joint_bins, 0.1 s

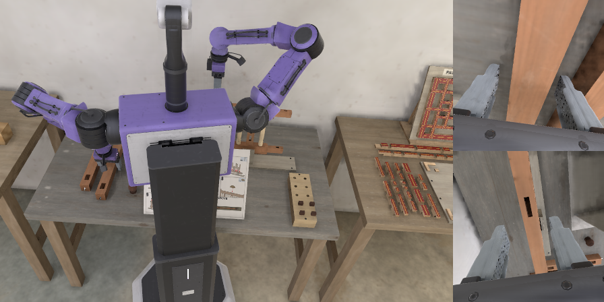R joints 161 44 33 125 -27 -84 -1, 393 -205 425, 1 0 -100, -97 26 -1, 50. L joints 93 49 29 112 28 36 -108, 391 270 31, 24 -6 -97, 25 97 0, 68. Torso joints 831. Base. Camera -830 92 1276, 69 -20 -69, -22 -97 7

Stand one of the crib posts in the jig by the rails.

128 128 128 128 128 128 128 136 128 128 128 128 128 128 128 186 128 128 128 128
